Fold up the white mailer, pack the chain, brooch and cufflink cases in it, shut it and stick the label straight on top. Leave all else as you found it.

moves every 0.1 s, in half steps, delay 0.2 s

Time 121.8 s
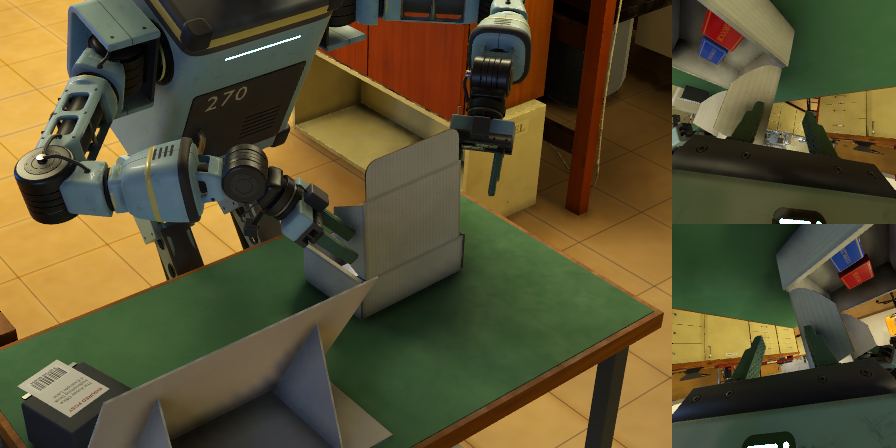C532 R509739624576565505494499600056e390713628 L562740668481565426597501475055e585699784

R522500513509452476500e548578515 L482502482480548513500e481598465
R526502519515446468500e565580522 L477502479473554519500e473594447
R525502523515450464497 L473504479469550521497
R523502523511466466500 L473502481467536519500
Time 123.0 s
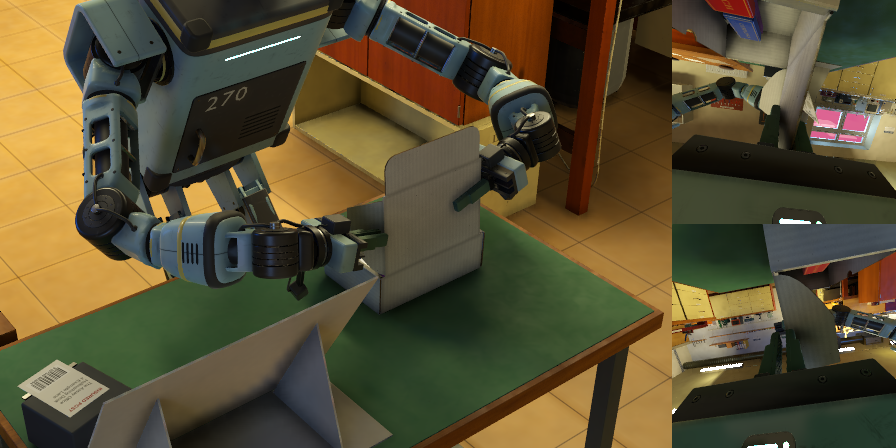C532 R521739632576526559437506578001e411735635 L552740658426526438563494422011e575730767

R485508528463500471500 L479508521463500471500
R479510531459498467500 L475510525457500467500
R481516531459498467500 L475514525457500467500
R481520529461500467500 L475518525457500469500
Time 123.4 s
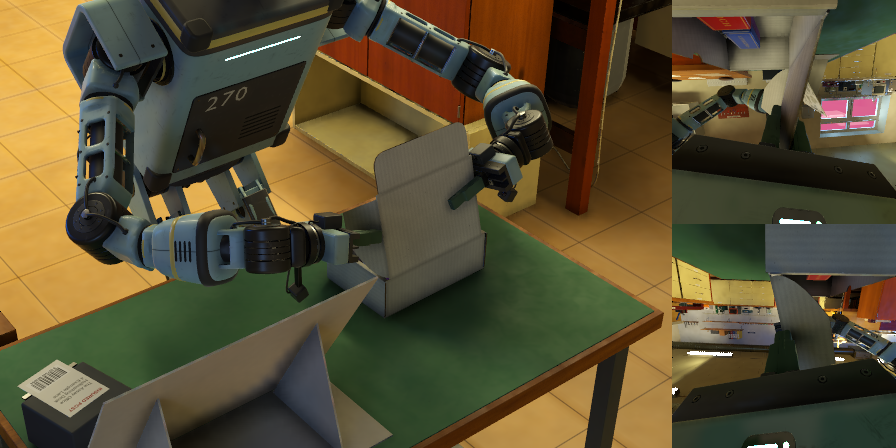C532 R519740635580525554440531574000e406738637 L550741660430525433560470426010e575732771

R481528531459498469500 L475524523457500467500
R481536533459498471500 L477530521455498467500
R487538530469496479500 L482534514463498473500
R495534522484496494500 L488534506
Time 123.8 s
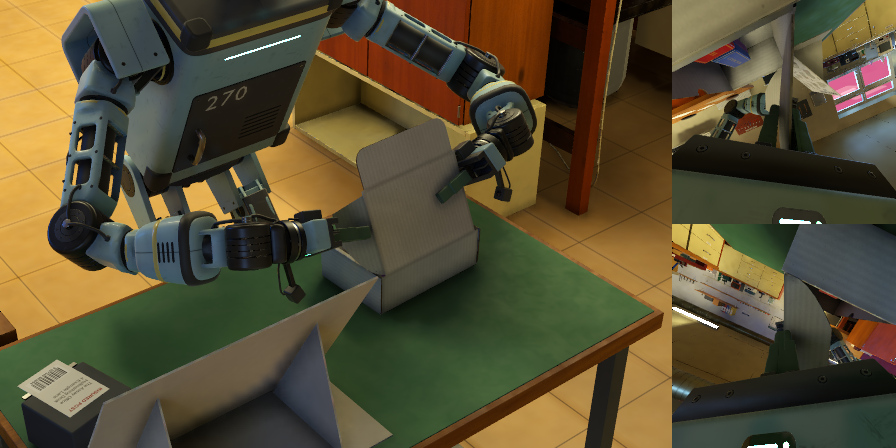C532 R515741639587518546454565560000e397745641 L545742666434521428548437439017e574738781

R502528518
L490534500496494498500
R502524514498494506500
hold
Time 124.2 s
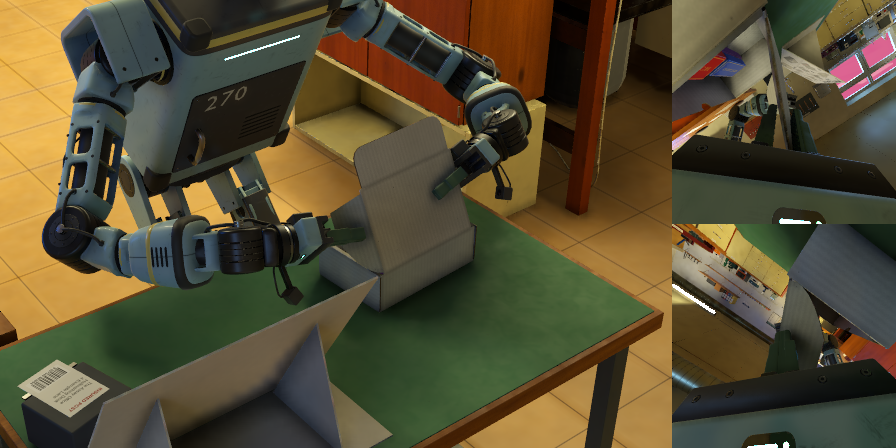C532 R513743640589515544461575554000e394749644 L545742667435518426541427445021e573741784

R502522514
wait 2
R492510506 L492530500506492506500e498506512
R482500496 L494526498516490514500e504498510
R478490487 L498520498520488519500e504496508
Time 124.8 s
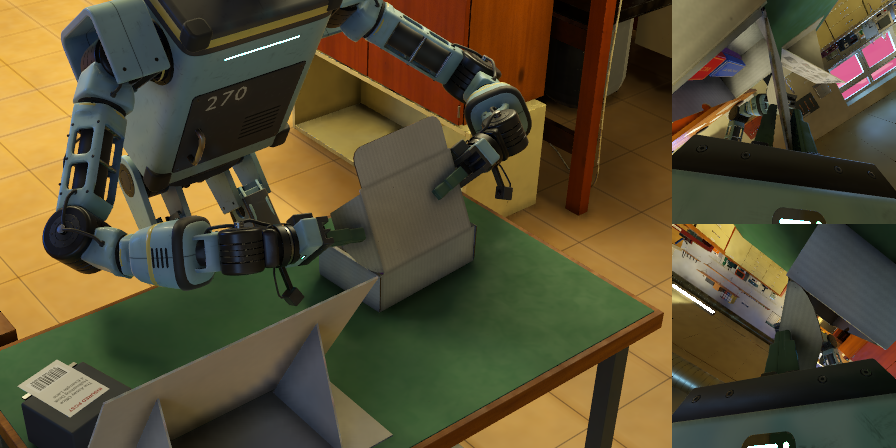C532 R513743640588515545461575553000e394749645 L545742667435518426541427445021e573741784

R477478477502500504510 L500514498520488519500e502494508
R473474469512500512508 L500510498520490519500
R469474461523502523514 L502504498518490518500
R479480457533510533500 L504500498518492518500
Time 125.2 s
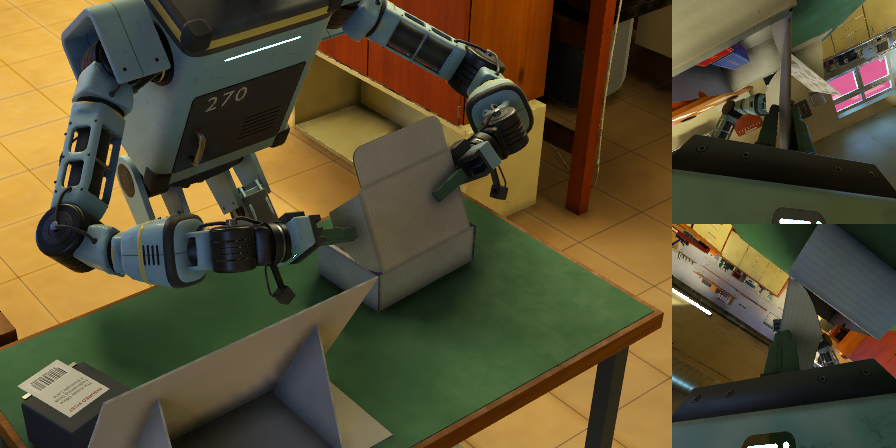C532 R510742639587517546458574552000e391747643 L544743667435521427550440438016e575737783

R493488460535520539528 L506496496518492516500
R507498462535534541500 L508494492516494516500
R515506464533542543522 L510494490516498514500
R519512467533546545500 L510494488516500514500
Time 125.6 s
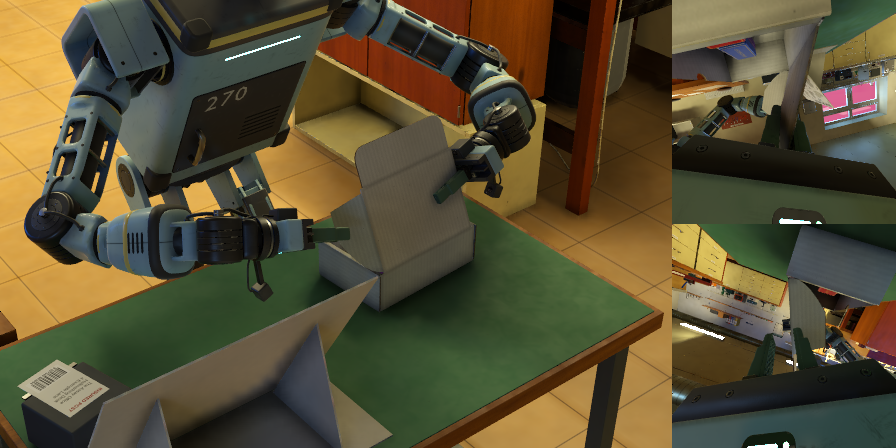C532 R505737630586526544449550570034e389738638 L545742666435524428561460431011e576734783

R519512469531544543500 L510496490514498512500
R513508480519528527500 L506498494508498508500
hold
L500500498500500500500
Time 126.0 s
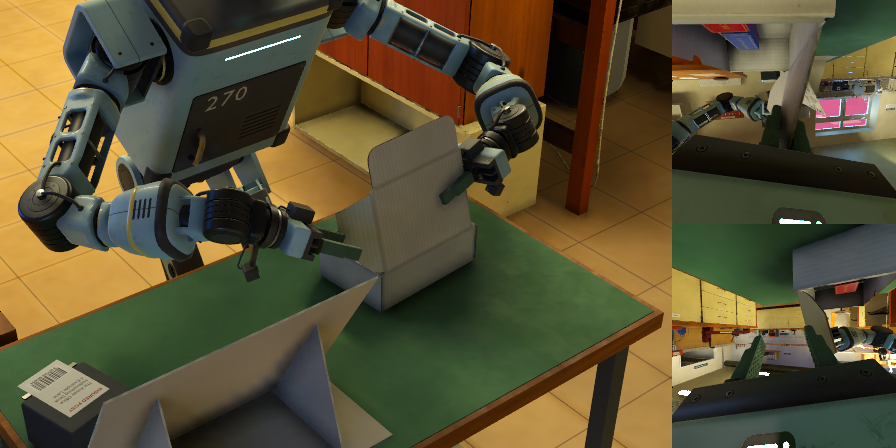C532 R508738623586543528461520590056e390728633 L547741665433525430565474428010e576732779

hold
L500500500
hold
hold
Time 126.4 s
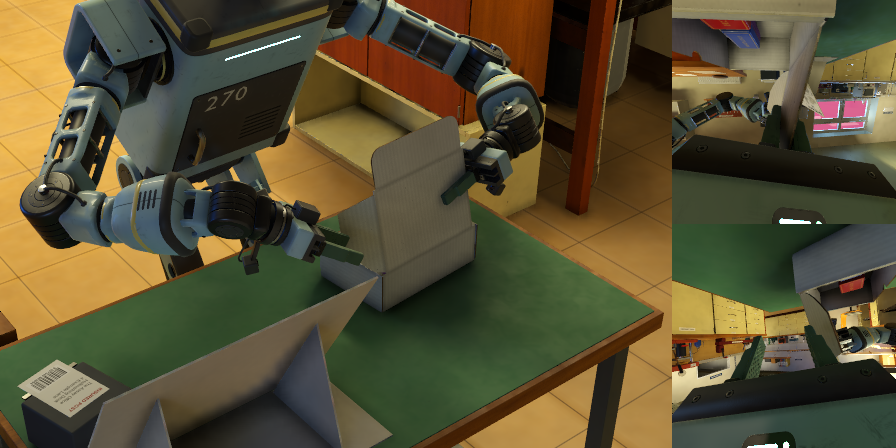C532 R509739622584548524467512594056e390727632 L548741664432525431565478428010e576732778

R508504518
R517506536500498500500
R521508547500496500500e510502498
R519506543502494498500e510502498
R519504539502488494500
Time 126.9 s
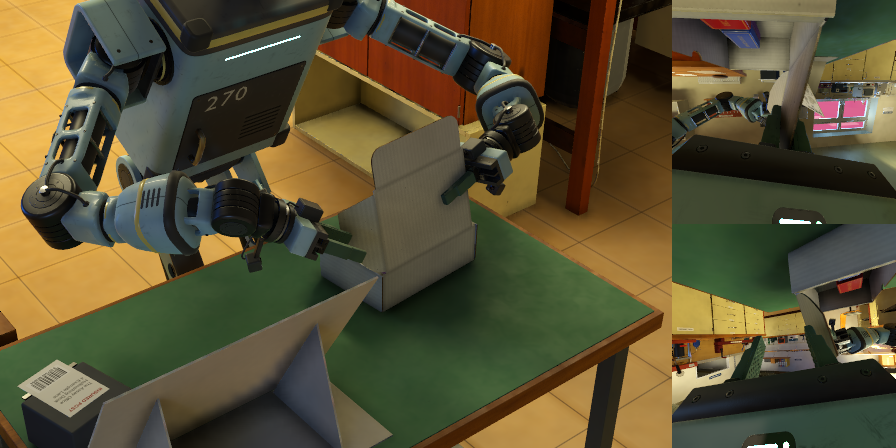C532 R511739625584548524467512594056e391727633 L548741664432525431566478428010e576732778

R523502535502482492500
R527504533504470490500
R529502533506458486500
R527502531507458480500
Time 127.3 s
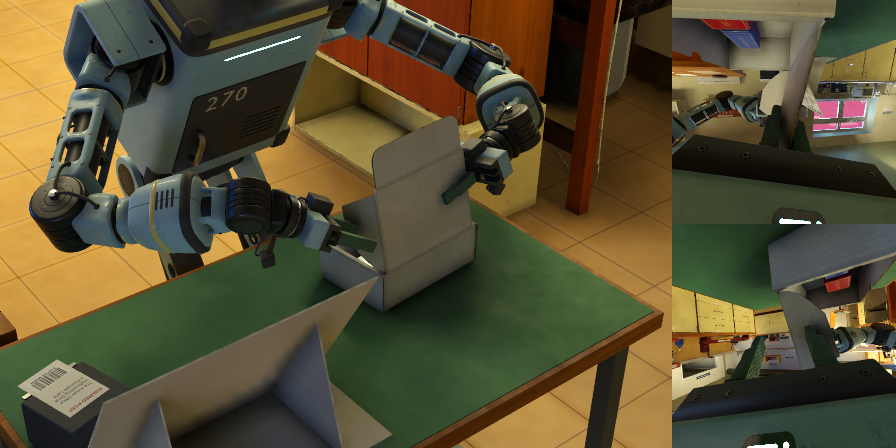C532 R515740634583546532459512590056e394729633 L548741664433525431566478428010e577732779

R523500527503464478497
R519498523499474478500
R520498519499484480487
R518500514500492486500
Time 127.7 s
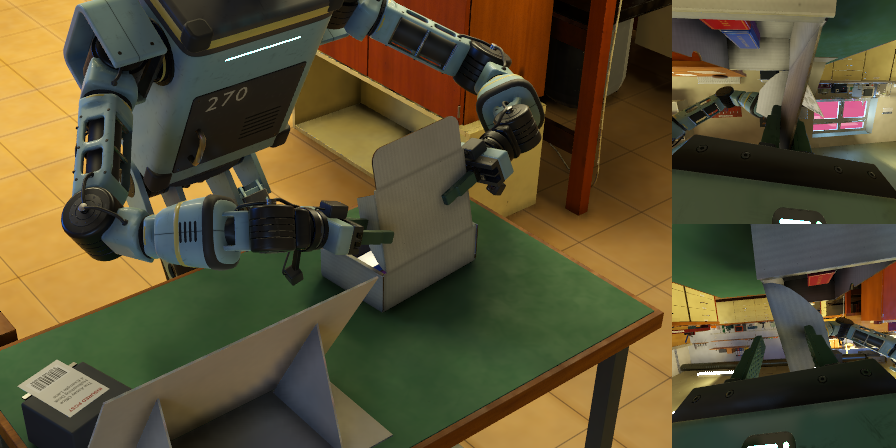C532 R520740640576534556437516576056e407735635 L548741664433525431566478428010e577732779

R518500514502496492466
R516498508502500496500
R514498504502502498470
R512498500
